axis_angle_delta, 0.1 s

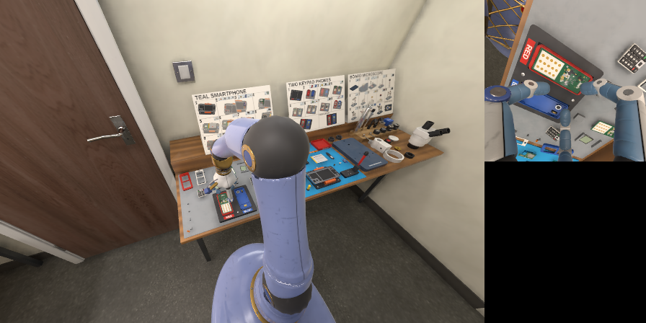R 437 54 52, -1 0 -100, 100 5 -1, 51, tips 0 -34 136, 29 17 137, -29 17 137. Base. Camera 18 125 648, 69 -23 -69, -32 -95 0

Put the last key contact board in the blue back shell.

position: 5.0 -1.9 0.1; rotation: 0.02 0.00 1.00 0.9; gripper: 4.4; thumb: 0.0 0.3 -0.1; index: -0.4 -0.2 -0.2; middle: 0.2 -0.2 -0.1
